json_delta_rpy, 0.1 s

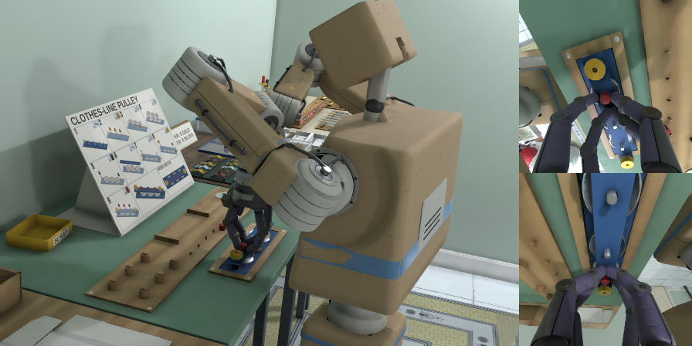R 272 22 43, -8 43 -90, -98 -19 -1, 0, tips 0 -7 145, 0 6 146. L 266 51 43, 0 0 -100, 100 -6 0, 18, tips 0 15 146, 0 -19 147. Base. Camera -325 1147 635, 44 -84 -32, -87 -49 9

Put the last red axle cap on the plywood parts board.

{"left": {"grip": 0.00}}
